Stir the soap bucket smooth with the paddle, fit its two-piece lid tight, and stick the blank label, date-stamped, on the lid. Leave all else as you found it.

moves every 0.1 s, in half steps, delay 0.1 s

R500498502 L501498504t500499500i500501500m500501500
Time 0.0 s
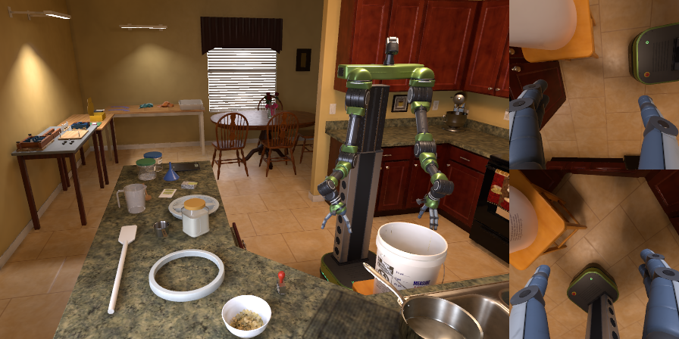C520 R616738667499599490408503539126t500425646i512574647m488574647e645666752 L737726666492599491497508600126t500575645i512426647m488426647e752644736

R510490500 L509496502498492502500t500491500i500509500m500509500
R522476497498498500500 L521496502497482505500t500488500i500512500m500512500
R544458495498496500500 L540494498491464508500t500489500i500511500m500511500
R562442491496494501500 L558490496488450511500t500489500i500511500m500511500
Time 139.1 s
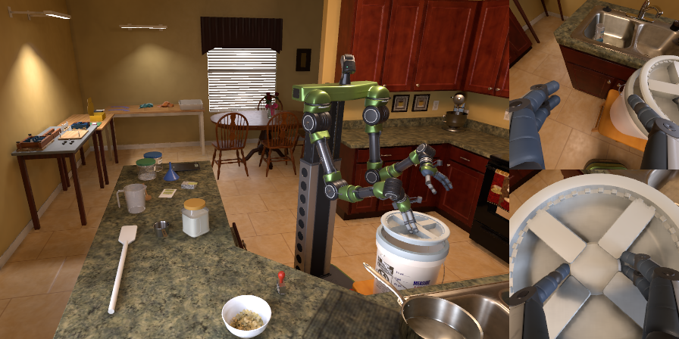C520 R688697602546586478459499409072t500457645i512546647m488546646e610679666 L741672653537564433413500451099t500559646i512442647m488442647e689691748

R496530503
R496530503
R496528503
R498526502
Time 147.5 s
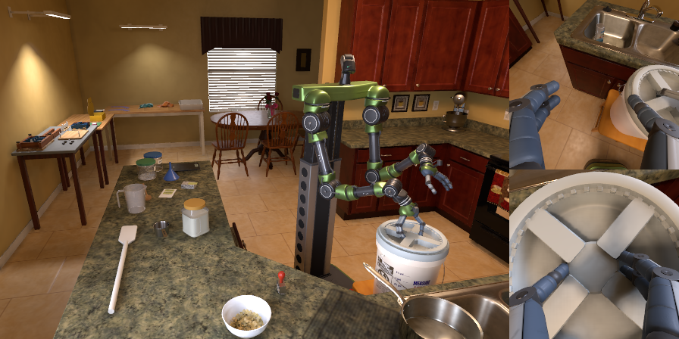C520 R688709603501587450400500498072t500455645i512544646m488545647e606687684 L741672654537564433413499451099t500559646i512442647m488442647e689691748

R504500501500590500500
R504498501500578498500
R502498500498562498500
R500498500498540498500
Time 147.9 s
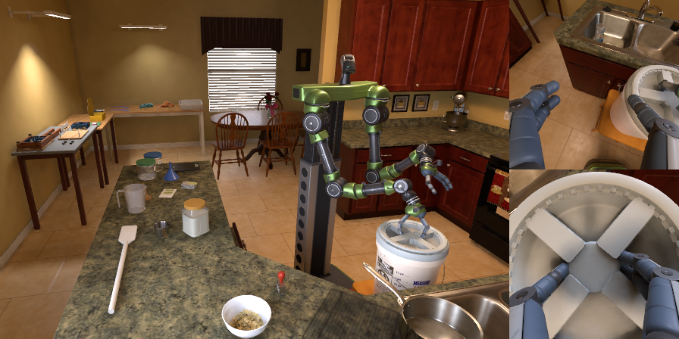C520 R688709603478587455410500543072t500455645i512544647m488545647e615684683 L741672653537564433413499451099t500559646i512442647m488442647e689691748

R500498500
hold
hold
hold
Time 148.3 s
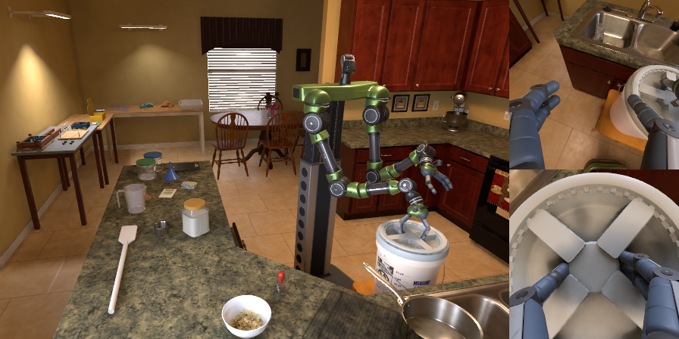C520 R689709603473586458416500555072t500455645i512544647m488545646e618682682 L741672653537564433413499451099t500559646i512442647m488442647e689691748

hold
R498496500t500517498i500486499m500486499
Rt500499500i500499500m500499500
R498494500t500498500i500502500m500501500
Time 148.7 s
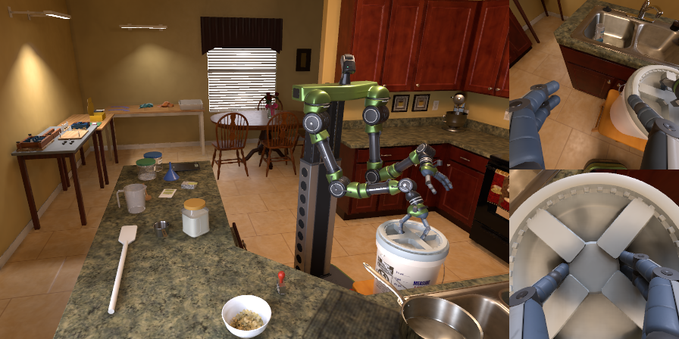C520 R689709603473586458416500555073t500455645i512544647m488546647e618682682 L741672653537564433413499451099t500559646i512442647m488442647e689691748

R498490500t500497500i500503500m500502500
R498472502502498500500t500497500i500503500m500503500
R496454503502490500500t500492500i500507500m500507500
R495452503502454500500t500492500i500508500m500509500
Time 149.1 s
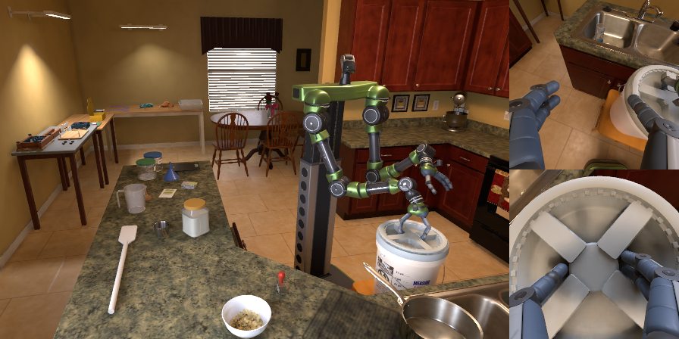C520 R689707603473587458416500554080t500451645i512548647m488549647e619682682 L741672653537564433413499451099t500559646i512442647m488442647e689691748

R490462502500414500500m500505500
R486478501500378500500
R485486499498360498500
R487492497498352498500
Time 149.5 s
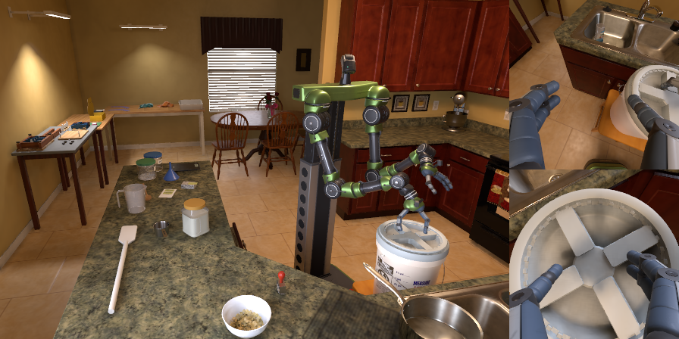C520 R688702603498587451400499502093t500444645i512555647m488555647e610685683 L741672654537564433413499451099t500559646i512442647m488442647e689691748

R491498494499350496500
R494508493499356496500
R496518493501370496500t500500501
R497534496501408496500
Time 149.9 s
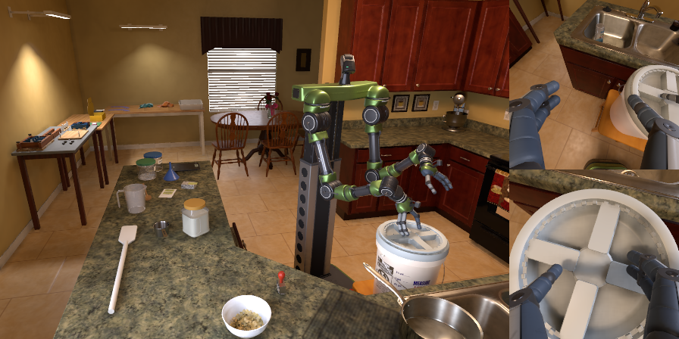C520 R687703602534587464428499430094t500444645i512555647m488555647e606684675 L741672653537564433413499451099t500559646i512442647m488442647e689691748

R498546500502448498500
R496538503
R496522503
R496508503500498500500
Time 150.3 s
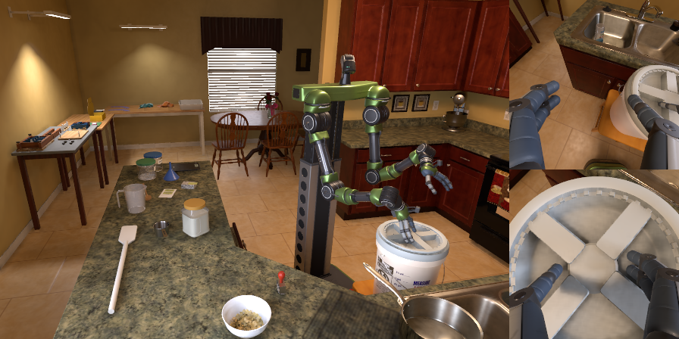C520 R687709602542586473446500416093t500444646i512555647m488555647e607683671 L741672653537564433413500451099t500559646i512442647m488442647e689691748

hold
hold
hold
hold
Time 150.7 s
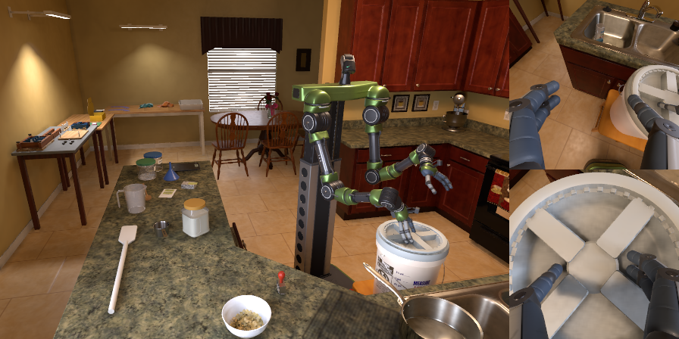C520 R687709602542586473446500416093t500444646i512555647m488555647e606683672 L741672653537564433413500451099t500559646i512442647m488442647e689691748

Rt500503500i500496500m500496500
Rt500504500i500495500
Ri500495500m500495500
Rt500504500i500495500m500495500
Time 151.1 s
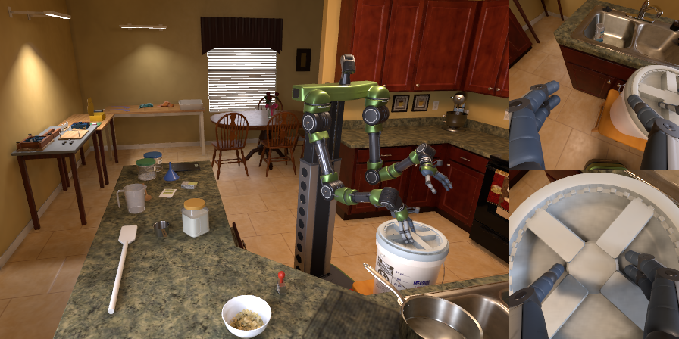C520 R687709602542586473446500416087t500447646i512551647m488552647e606683672 L741672653537564433413500451099t500559646i512442647m488442647e689691748

Rt500504500i500495500m500495500
Rt500504500i500495500m500495500
Rt500504500i500495500m500495500
Rt500504500i500495500m500495500
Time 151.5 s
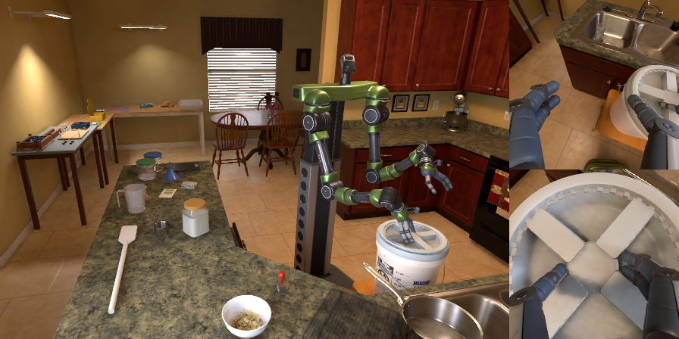C520 R687709602542586473446500416078t500451646i512546647m488547647e606683672 L741672653537564433413500451099t500559646i512442647m488442647e689691748

Rt500499500i500495500m500501500
Rt500505500m500496500
Rt500518498i500487499m500486499
Rt500530494i500479497m500477497
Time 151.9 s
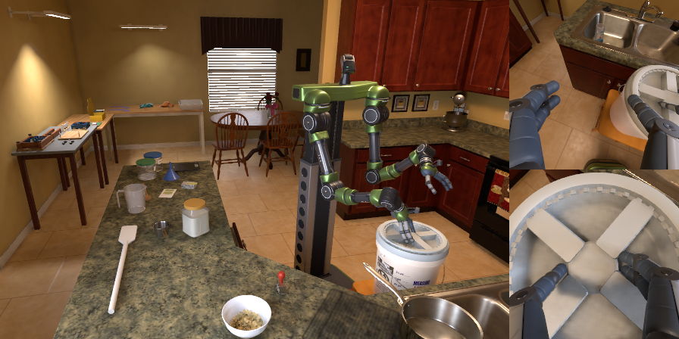C520 R687709602542586473446500416076t500452646i512544647m488546647e606683671 L741672653537564433413500451099t500559646i512442647m488442647e689691748

R500498502500502500500t500532493i500476496m500475496
R498498502500516500500t500533493i500473496m500473496
R498498502500532500500i500472495
R501498504500554500500
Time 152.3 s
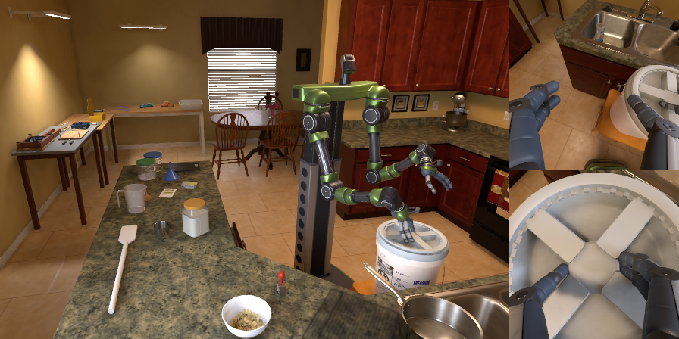C520 R687710602540586470441500420072t500455645i512544646m488545647e606683673 L741672653537564433413500451099t500559646i512442647m488442647e689691748

R501498506500570500500
R501500506500584498500
R503500505500590498500
R503500505500592498500
